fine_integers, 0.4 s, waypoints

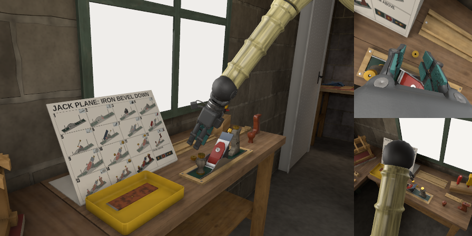R 853 -279 92, 38 -17 -91, -35 -94 3, 44. Base. Camera 773 658 426, 17 -95 -26, -98 -18 3
85269,-27903,9184,29291,-5191,6255,4427,0,0,0

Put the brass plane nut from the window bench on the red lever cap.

86523,-30088,6761,30989,-5363,-116,4427,-1,-1,3
